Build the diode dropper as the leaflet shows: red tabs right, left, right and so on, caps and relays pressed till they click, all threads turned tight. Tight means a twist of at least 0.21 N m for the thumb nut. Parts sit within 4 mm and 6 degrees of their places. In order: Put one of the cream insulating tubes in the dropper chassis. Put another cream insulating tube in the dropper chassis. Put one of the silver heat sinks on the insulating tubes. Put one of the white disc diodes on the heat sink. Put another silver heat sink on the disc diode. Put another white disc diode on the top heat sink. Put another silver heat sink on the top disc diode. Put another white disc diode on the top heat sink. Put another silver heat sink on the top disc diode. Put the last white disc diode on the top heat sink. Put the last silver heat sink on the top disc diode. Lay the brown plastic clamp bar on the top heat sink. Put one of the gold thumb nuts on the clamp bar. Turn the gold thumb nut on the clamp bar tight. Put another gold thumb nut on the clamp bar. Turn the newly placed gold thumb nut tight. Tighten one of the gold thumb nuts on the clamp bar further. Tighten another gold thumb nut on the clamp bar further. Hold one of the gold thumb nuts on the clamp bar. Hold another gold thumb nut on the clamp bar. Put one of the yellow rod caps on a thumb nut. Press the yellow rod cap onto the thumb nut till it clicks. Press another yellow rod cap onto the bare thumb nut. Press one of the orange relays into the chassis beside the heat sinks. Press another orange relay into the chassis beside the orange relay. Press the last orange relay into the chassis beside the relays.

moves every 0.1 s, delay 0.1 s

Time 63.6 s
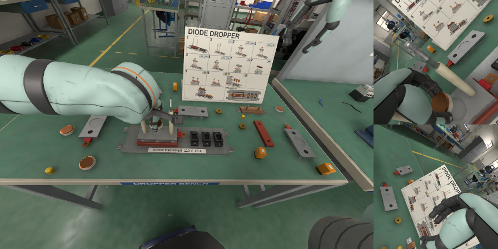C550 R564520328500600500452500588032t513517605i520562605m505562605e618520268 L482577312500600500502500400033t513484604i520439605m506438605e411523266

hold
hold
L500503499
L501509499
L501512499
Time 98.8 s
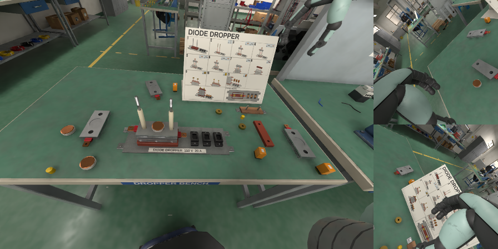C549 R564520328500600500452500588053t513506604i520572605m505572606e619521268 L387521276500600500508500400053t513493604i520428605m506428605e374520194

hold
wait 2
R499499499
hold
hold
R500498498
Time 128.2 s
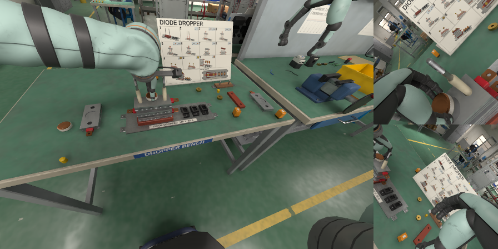C549 R564521328500600500452500588053t513506604i520572605m505572606e618521268 L475571339500600502528502404033t512486604i520441605m505440605e425513267

L500507498
L499504499
L499502499
hold
hold
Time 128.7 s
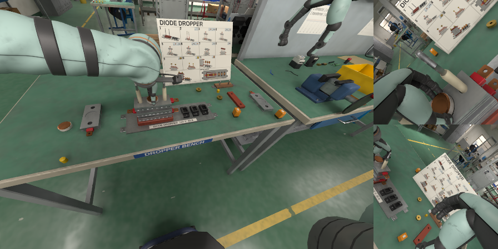C549 R564521328500600500452500588053t513506604i520572605m505572606e618521268 L475575340500600503529503404033t512486604i520441605m505440605e425515268

L499499499
hold
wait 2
L499498499
hold
hold
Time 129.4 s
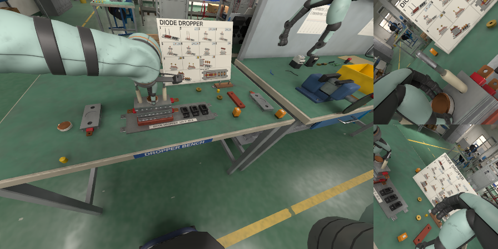C549 R564521328500600500452500588053t513506604i520572605m505572606e618521268 L475574340500600502529502404033t512486604i520441605m505440605e425514268

hold
Rt500499500 Lt501484497
R501501501500503500500t500494500i500506500m500506500 L499500498t501492499i499504499m500504499
R504505505500506500500t500489500i500511500m500511500 L499501498t500501500i500499500m500500501
R508509508500510500500 Lm500499500
R510513511501513500500 Lt500502500i500499500m500498500
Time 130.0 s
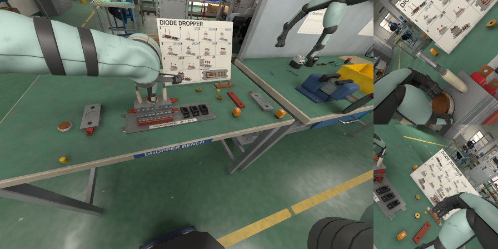C549 R565523330500600499458501591068t513499605i520580606m505579606e619521267 L475574339500600503529503404036t513487604i520440605m505439606e425515268

R512516513501516500500 Lt500502500i500498500m500498499
R513518515500518500500 L500499499t500504500i500497500m500497500
R514518516500518499500 L499492499t500509500i500489500m500490500
R515518516501518499500 L499482498t500510500
R514519516501519500500 L500470498t500505500
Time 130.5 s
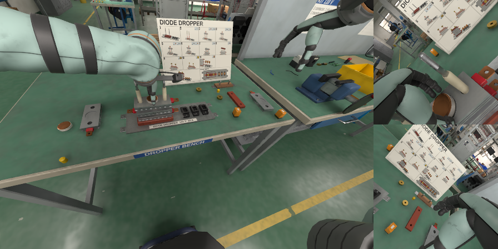C549 R573533338500600499489501599075t513495604i520583605m505583606e620522266 L475572339500600502528502404048t513493604i520433606m505432605e425514268

R514518515501519500500 L499461498t500499500
R515518516500519499500 L495455495
R515519516500519499500 L489452491500501500500
R513519516501518500500 L478457483500502500500
R513519516501518500500 L468466476500502500500
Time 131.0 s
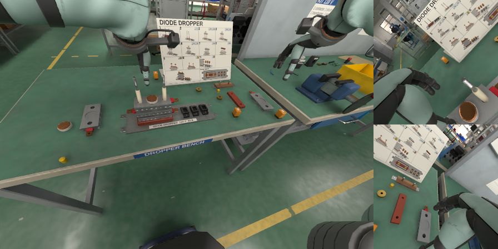C549 R582545348500600499525501597075t513495604i520583605m505583606e619524268 L471550337500600503527503404054t513494604i520428605m505428605e423506263

R514518516501519499500 L462475471500502500500
R514519516500519499500 L459483469499503500500
R514519516500519499500 L457486468499503500500
R514519517501519499500 L457487468498502500500
R514519516501518500500 L457487468498502500500
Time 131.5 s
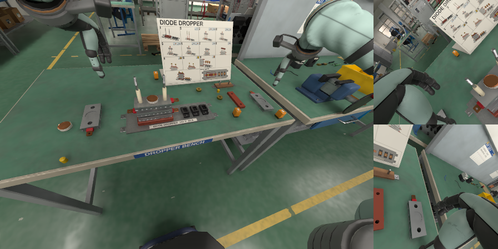C549 R590556358500600499557501582075t513495604i520583605m505583606e617526275 L450539321501600503523503403054t513494604i520428605m505428605e403501247

R514519516501518500500 L457487468499503501500
R515518516501519499500 L457487468499503501500
R515519516500519499500 L457487468498503500500e476508462
R514519517500518500500e483506520 L457487468498503500500
R513519517501518500500e482507521 L457487468499502500500
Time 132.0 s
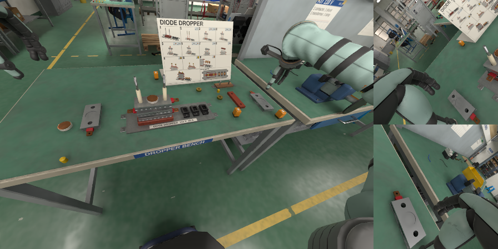C549 R599568367500600499582501557075t513495604i520583605m505583606e611531284 L427532304501600502517502401054t513494604i520428605m505428605e386505225

R513518516501518499500 L457487468499502501500
R513519514501517499500 L457487468498503501500
R511520512501515499500 L457486468498503500500
R509521510500512500500 L457486468499503500500
R505519506500507500500 L459487469
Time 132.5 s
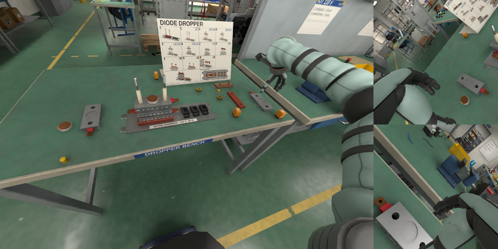C549 R606580376500600500596500528075t513495604i520583605m505583606e602536295 L404526288501600501512501401054t513494604i520428605m505428605e377513205

R501515502 L462488471499502500500
R500508499 L469490476499502500500
R500501498501500500500 L477493482499501501500
R500499499 L488496491499501501500
L497497497
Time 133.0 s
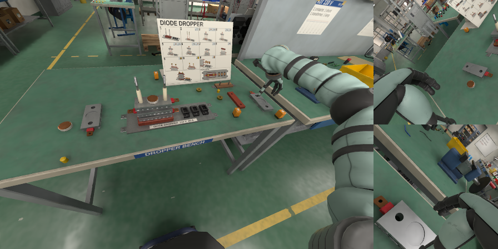C549 R607585378500600500597500524075t513495604i520583605m505583606e599539297 L387521276500600500508500400054t513494604i520428605m505428605e375519193

hold
hold
hold
L500499498
R500498498
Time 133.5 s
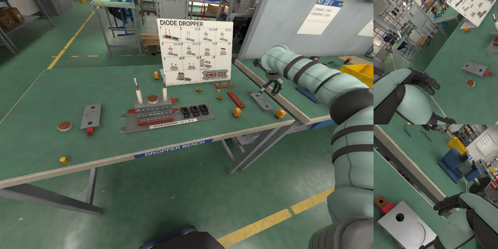C549 R607586378500600500597500524075t513495604i520583605m505583606e599539297 L387521275500600500508500400054t513494604i520428605m505428605e375519193

R500498498
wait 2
R499503499
R499509499
R500515499
R500518499
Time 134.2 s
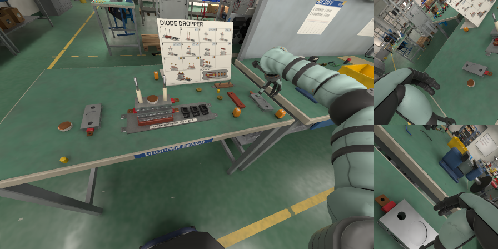C549 R607588378500600500597500524075t513495604i520583605m505583606e599540297 L387521275500600500508500400054t513494604i520428605m505428605e375519193

R500517499
R500514499
R500509498
R500505498
hold
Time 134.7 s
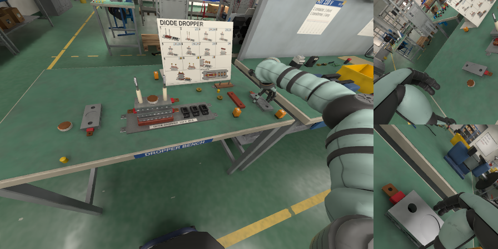C549 R607597378500600500597500524075t513495604i520583605m505583606e599544298 L387521275500600500508500400054t513494604i520428605m505428605e375519193

R500499499
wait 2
Rt500503500i500498500m500498500
Rt500505500i500496500m500496500
Rt500505500i500496500m500496500
Rt500505500i500496500m500496500
Rt500505500i500496500m500495500
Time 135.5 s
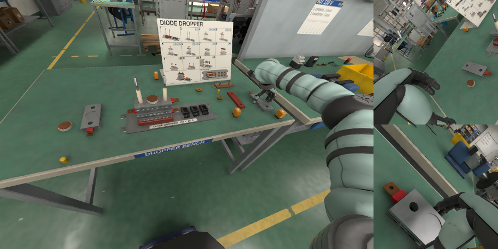C549 R607598378500600500597500524067t513500605i520579606m505580606e599544298 L387521275500600500508500400054t513494604i520428605m505428605e375519193

Rt500505500i500496500m500495500
Rt500505500i500496500m500495500
Rt500505500i500496500m500495500
Rt500505500i500496500m500495500
Ri500498500m500498499
Rt501516499i499493500m500493499
Rt501527496i499488500m500487498
